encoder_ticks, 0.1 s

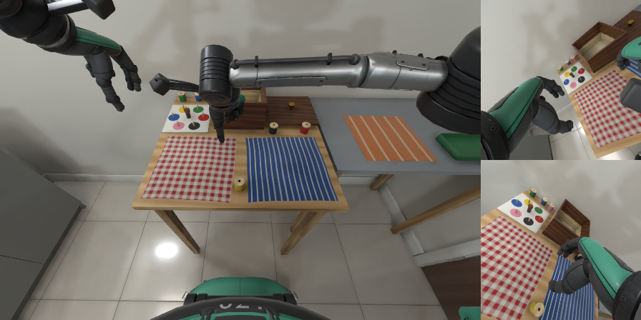R joints 102 18 -96 102 57 -83 90, 502 45 171, 0 0 -100, 100 -5 0, 60, tips 15 8 124, 24 82 126, 6 85 125, -9 40 66, -21 39 60. L joints 77 67 -49 122 68 -89 46, 482 243 286, -1 0 -100, -100 2 1, 60, tips 15 -8 124, 24 -81 125, 6 -85 125, -10 -40 66, -21 -39 60. Torso joints 254. Base. Head 0 45. Camera 130 0 501, 62 0 -78, 0 -100 0
3203,2257,956,3207,2693,1100,3072,60,15,8,124,24,82,126,6,85,125,-9,40,66,-21,39,60,2928,2812,1491,3432,2822,1034,2573,60,15,-8,124,24,-81,125,6,-85,125,-10,-40,66,-21,-39,60,254,0,0,2048,2047,2560

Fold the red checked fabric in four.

3176,2252,921,3203,2657,1128,3097,43,15,18,124,24,77,126,6,75,125,-9,40,66,-21,39,60,2855,2842,1460,3440,2769,1124,2575,43,15,-18,124,24,-76,125,6,-75,125,-10,-40,67,-21,-39,60,255,0,0,2048,2047,2559
